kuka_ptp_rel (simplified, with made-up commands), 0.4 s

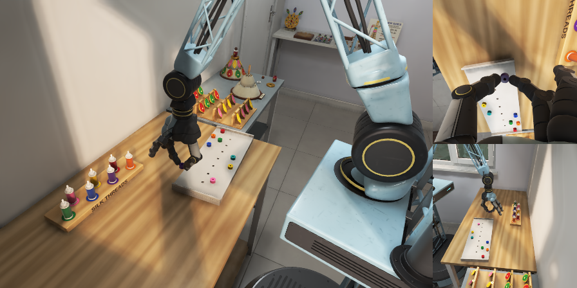R joints -9 28 3 127 -4 24 14, 563 104 131, 2 0 -100, 100 2 2, 15, tips 0 -20 176, 30 104 172, 0 18 178, -30 105 171. Torso joints 545. Camera 94 637 713, 44 -69 -58, -81 -58 6

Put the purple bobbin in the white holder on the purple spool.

PTP_REL {A1 -2.64, A2 4.95, A3 0.59, A4 -11.78, A5 -0.20, A6 7.02, A7 0.79}
GRIP(0.3)
SET_ring({ring_x 0.0, ring_y -1.4, ring_z 0.7})
